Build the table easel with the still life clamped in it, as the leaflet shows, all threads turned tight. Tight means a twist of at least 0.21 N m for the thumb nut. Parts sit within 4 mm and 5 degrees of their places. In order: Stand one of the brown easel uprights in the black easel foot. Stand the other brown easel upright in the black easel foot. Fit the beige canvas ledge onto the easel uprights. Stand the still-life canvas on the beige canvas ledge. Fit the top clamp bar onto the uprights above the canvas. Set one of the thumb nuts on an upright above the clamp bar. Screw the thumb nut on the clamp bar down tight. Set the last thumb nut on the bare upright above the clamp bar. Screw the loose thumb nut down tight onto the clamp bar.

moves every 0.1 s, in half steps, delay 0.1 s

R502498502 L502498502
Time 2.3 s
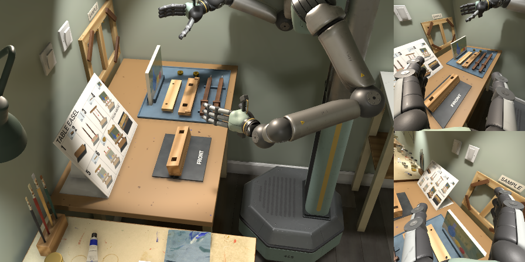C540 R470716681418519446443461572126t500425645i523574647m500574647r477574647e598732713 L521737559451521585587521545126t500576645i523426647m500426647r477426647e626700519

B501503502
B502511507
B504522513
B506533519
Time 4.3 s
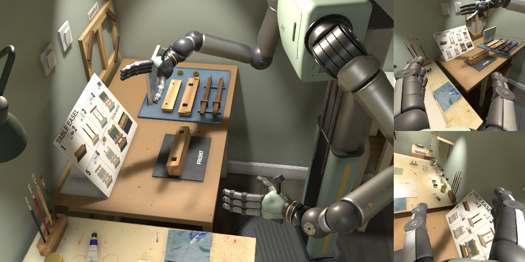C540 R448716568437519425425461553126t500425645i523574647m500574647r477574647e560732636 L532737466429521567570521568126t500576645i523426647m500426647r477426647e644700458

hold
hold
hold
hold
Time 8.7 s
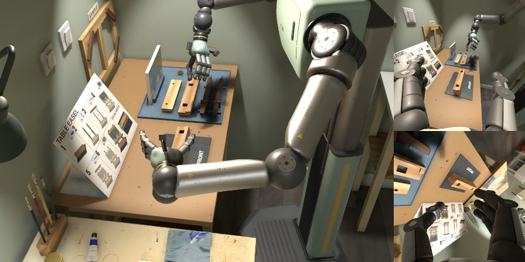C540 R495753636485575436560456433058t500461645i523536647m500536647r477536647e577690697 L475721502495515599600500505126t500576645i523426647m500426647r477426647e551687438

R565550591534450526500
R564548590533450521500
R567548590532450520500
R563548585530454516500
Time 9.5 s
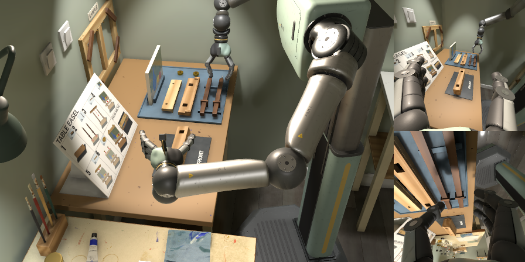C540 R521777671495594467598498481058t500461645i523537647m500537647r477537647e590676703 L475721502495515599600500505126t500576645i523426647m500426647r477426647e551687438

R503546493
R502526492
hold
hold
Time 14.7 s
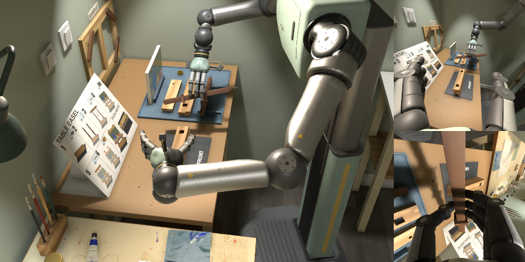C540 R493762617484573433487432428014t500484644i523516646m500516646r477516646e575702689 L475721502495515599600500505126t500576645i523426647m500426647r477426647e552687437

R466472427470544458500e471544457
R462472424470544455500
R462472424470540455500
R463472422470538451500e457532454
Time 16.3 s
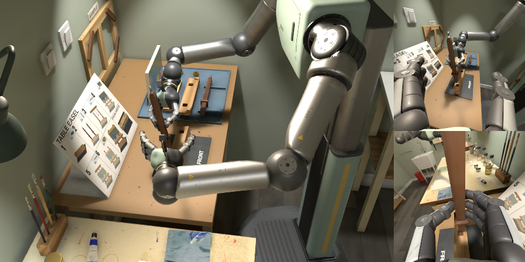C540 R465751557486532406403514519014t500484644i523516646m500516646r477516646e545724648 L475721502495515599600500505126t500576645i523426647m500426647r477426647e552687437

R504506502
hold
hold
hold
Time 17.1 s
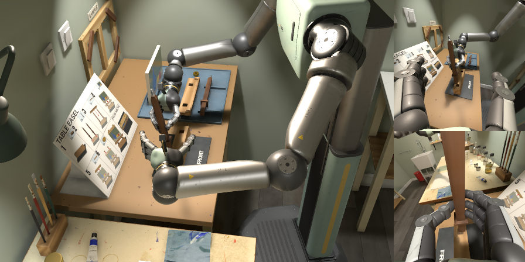C540 R465753558486532406403514519014t500484644i523516646m500516646r477516646e546724648 L475721502495515599600500505126t500576645i523426647m500426647r477426647e552687437

hold
R504500502500502500500
R506504501
R507506500499502498500
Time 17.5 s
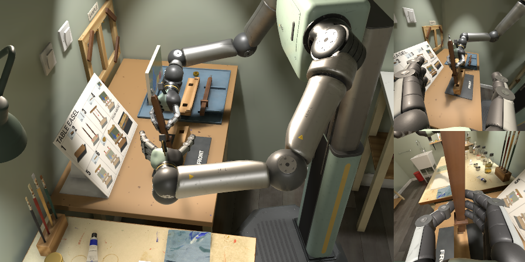C540 R466753558485532406403514520014t500484644i523516646m500516646r477516646e546725648 L475721502495515599600500505126t500576645i523426647m500426647r477426647e552687437

R507506500
R508508502
R506508501500502500500
R506508501
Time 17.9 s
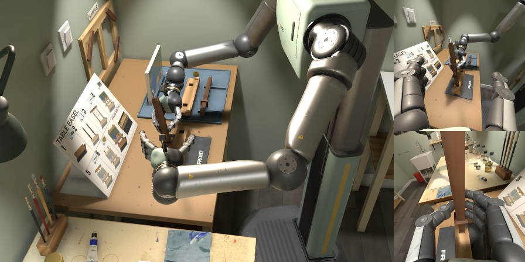C540 R467755558485532406403515521014t500484644i523516646m500516646r477516646e548725648 L475721502495515599600500505126t500576645i523426647m500426647r477426647e552687437

R506508501
R506510501
R506510501
R504510502
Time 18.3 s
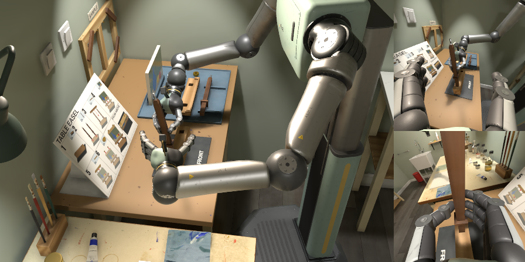C540 R467758557484532407403515521014t500484644i523516646m500516646r477516646e549726648 L475721502495515599600500505126t500576645i523426647m500426647r477426647e552687437

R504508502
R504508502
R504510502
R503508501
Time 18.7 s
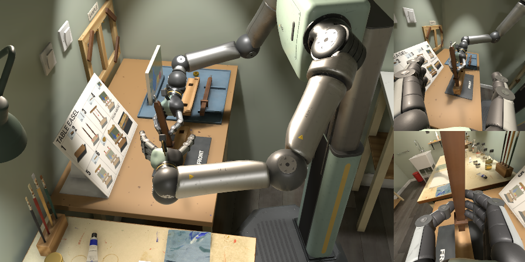C540 R468760558484532407403515521014t500484644i523515646m500516646r477516646e549726647 L475721502495515599600500505126t500576645i523426647m500426647r477426647e552687437

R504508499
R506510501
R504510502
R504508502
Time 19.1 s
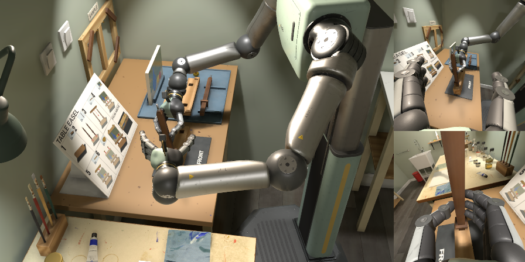C540 R468762557484532407403515521014t500484644i523515646m500516646r477516646e549726647 L475721502495515599600500505126t500576645i523426647m500426647r477426647e552687437

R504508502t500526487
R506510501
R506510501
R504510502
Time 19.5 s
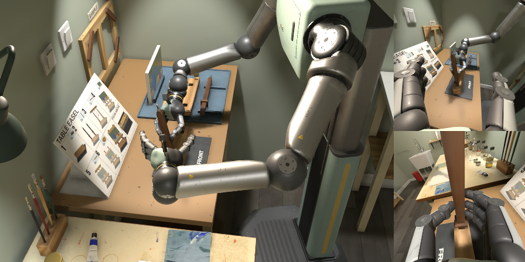C540 R469765557485532407403515521014t500484644i523515646m500515646r477516646e549726647 L475721502495515599600500505126t500576645i523426647m500426647r477426647e552687437

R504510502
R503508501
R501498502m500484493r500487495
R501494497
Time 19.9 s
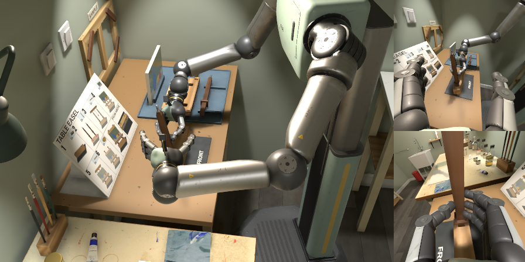C540 R469767558484532407403515521014t500484644i523515646m500515646r477512645e549726647 L475721502495515599600500505126t500576645i523426647m500426647r477426647e552687437

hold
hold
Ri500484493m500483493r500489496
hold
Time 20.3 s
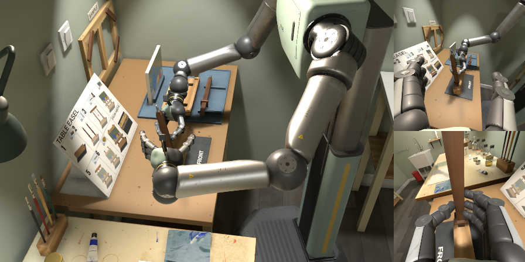C540 R469766558484532407404515521014t500484644i523515646m500515646r477512645e549726647 L475721502495515599600500505126t500576645i523426647m500426647r477426647e552687437

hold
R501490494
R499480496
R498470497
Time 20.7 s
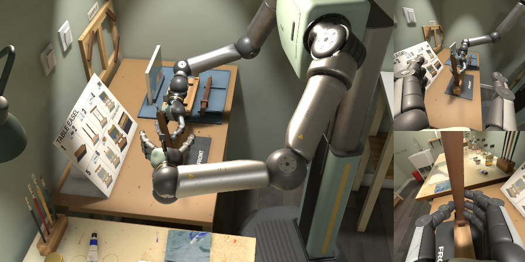C540 R469766558484533407404516522014t500484644i523515646m500515646r477512645e550726647 L475721502495515599600500505126t500576645i523426647m500426647r477426647e552687437

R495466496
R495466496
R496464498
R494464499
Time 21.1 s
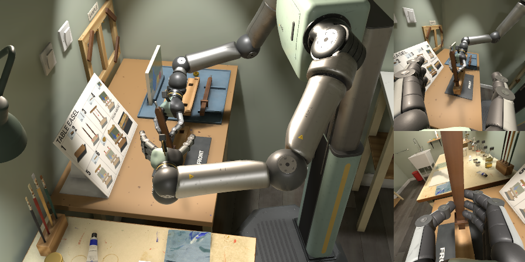C540 R468761558484533407404515522014t500484644i523515646m500515646r477512645e549726647 L475721502495515599600500505126t500576645i523426647m500426647r477426647e552687437

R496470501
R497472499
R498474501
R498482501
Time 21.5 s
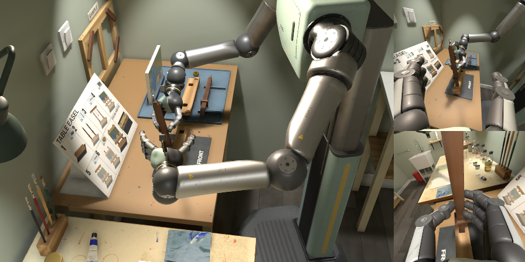C540 R467755557484533407403515521014t500484644i523515646m500516646r477512645e549725648 L475721502495515599600500505126t500576645i523426647m500426647r477426647e552687437

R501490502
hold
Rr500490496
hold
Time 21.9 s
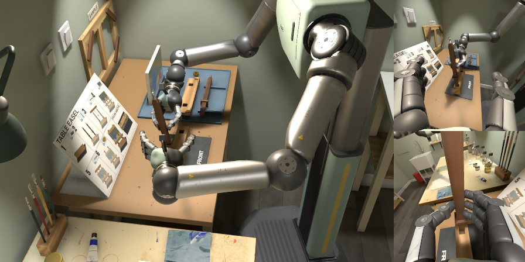C540 R466753558484532407403515521014t500484644i523515646m500516646r477512645e548725648 L475721502495515599600500505126t500576645i523426647m500426647r477426647e552687437

R503500505499500498500
R506502508499502498500
R504504509499502498500
R506504508499502498500
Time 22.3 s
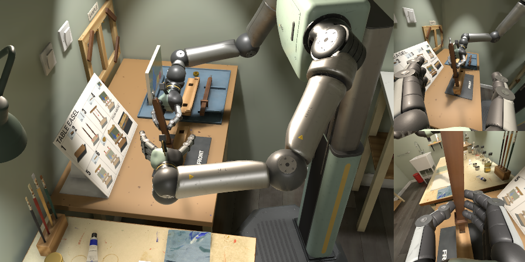C540 R467754558484532407404516522014t500484644i523515646m500516646r477512645e549725648 L475721502495515599600500505126t500576645i523426647m500426647r477426647e552687437

R504506507
R504508502
R503508501
R504508499
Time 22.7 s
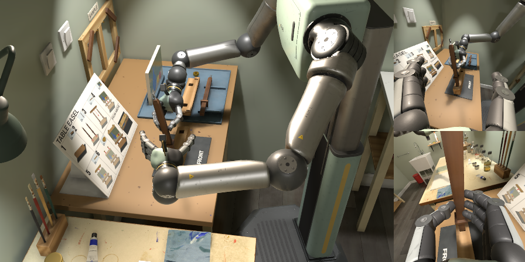C540 R467755559484532407404517523014t500484644i523515646m500516646r477512645e550726649 L475721502495515599600500505126t500576645i523426647m500426647r477426647e552687437

R506510501
R506510501
R504508502
R504508502
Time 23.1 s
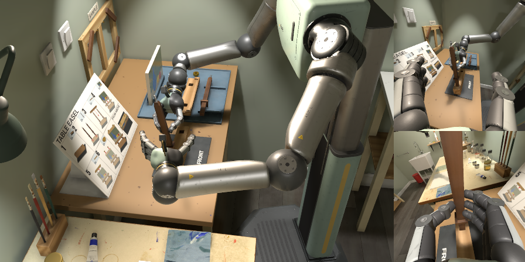C540 R468758559483532407404517523014t500484644i523515646m500516646r477512645e550726648 L475721502495515599600500505126t500576645i523426647m500426647r477426647e552687437

R506508501
R504508499
R503510501
R504510502
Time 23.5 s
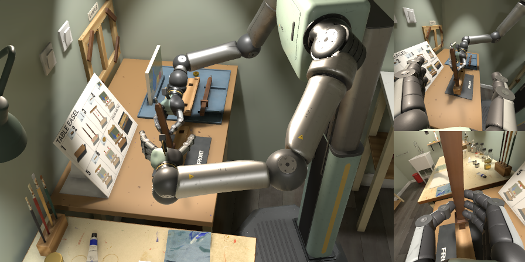C540 R468760559484532407404516523014t500484644i523515646m500516646r477512645e550726648 L475721502495515599600500505126t500576645i523426647m500426647r477426647e552687437

R504508502i500484493m500482492r500491496
R506508501
R506508501
R504508502
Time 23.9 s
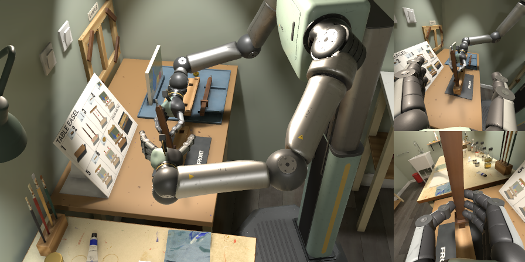C540 R469762559484532407404516522014t500484644i523515646m500516646r477512645e550726648 L475721502495515599600500505126t500576645i523426647m500426647r477426647e552687437

R504508502
R503508501
R504510499
R506510501
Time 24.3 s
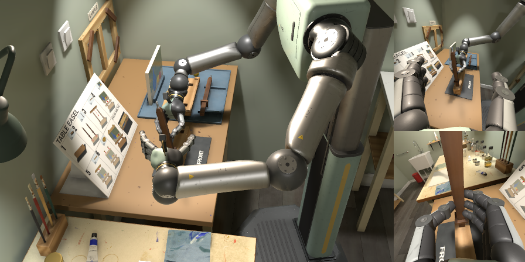C540 R469765559484532407404517523014t500484644i523515646m500516646r477512645e550726648 L475721502495515599600500505126t500576645i523426647m500426647r477426647e552687437

R504508502
R504508502
R504506502
hold
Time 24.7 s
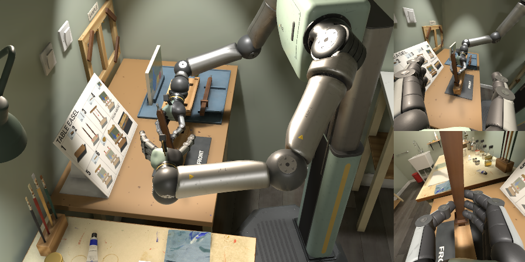C540 R469767559483531406404517522014t500484644i523515646m500516646r477512645e550726647 L475721502495515599600500505126t500576645i523426647m500426647r477426647e552687437

hold
Rt500519492i500488496m500487495r500494498
Rt500506498i500496499m500496499r500498500
R505502504t500499500i500501500m500501500r500501500
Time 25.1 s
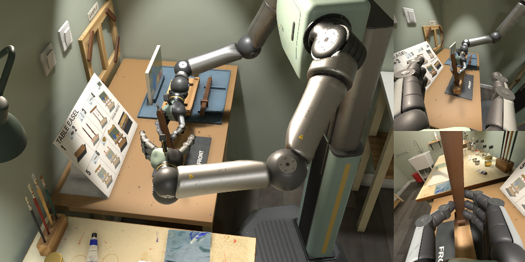C540 R469767559483531406404516522014t500484644i523515646m500516646r477512645e550726647 L475721502495515599600500505126t500576645i523426647m500426647r477426647e552687437

hold
Rt500499500r500501500
R503500505i500500499m500500499r500502500
R506494520t500497500i500503500m500503500r500504500
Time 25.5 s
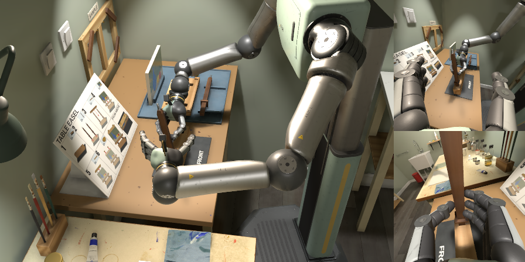C540 R469767559484532407404517522018t500482645i523517646m500518647r477513645e551726647 L475721502495515599600500505126t500576645i523426647m500426647r477426647e552687437

R508486538t500492500i500508500m500508500r500509501
R511480557502498506500t500489500i500511500m500511500r500512501
R516480571503494512500t500488500i500512500m500511500r500514501
R519486576510484527500t500488500i500512501m500511500r500514501
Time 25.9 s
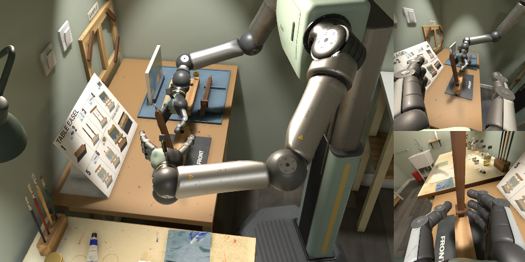C540 R471764569484532407403513522034t500474645i523525646m500526646r477523646e553725652 L475721502495515599600500505126t500576645i523426647m500426647r477426647e552687437

R520494578518472541500t500489500i500510500m500509500r500512500
R521498572521466551500i500506500
R522502569523464557500r500504500
R524504566524464558500m500502500
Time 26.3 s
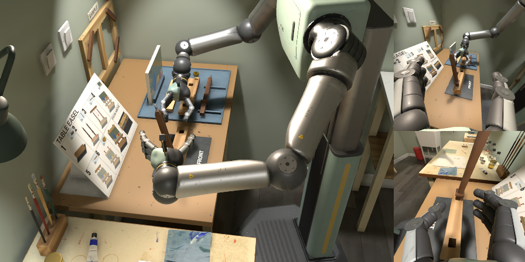C540 R476764585491541409402480501055t500463645i523536646m500536646r477536646e553719665 L475721502495515599600500505126t500576645i523426647m500426647r477426647e552687437

R525504563523464557500
R524504566525462556500
R525504567525460556500
R522504567523458552500
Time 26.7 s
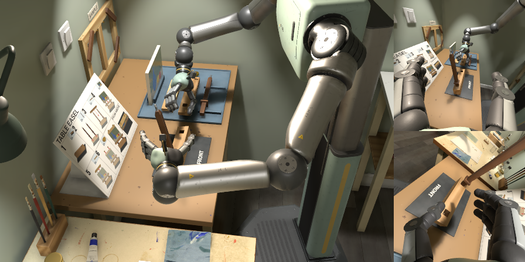C540 R480765599495555416423445468057t500462645i523537646m500537646r477537647e553710677 L475721502495515599600500505126t500576645i523426647m500426647r477426647e552687437

R525504570523456552500
R525504570523454552500
R527506571521452551500
R527504571522452548500
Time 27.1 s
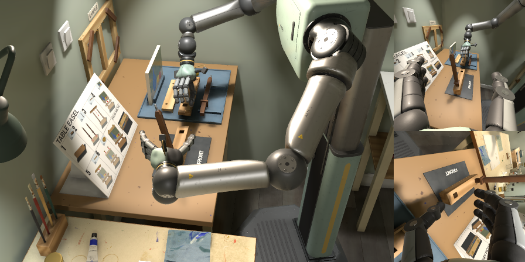C540 R485767614498567426464430438057t500462645i523537646m500537646r477537647e555699688 L475721502495515599600500505126t500576645i523426647m500426647r477426647e552687437

R527504573522450548500
R527506573523448545500
R528506575523448545500
R527506578521446543500
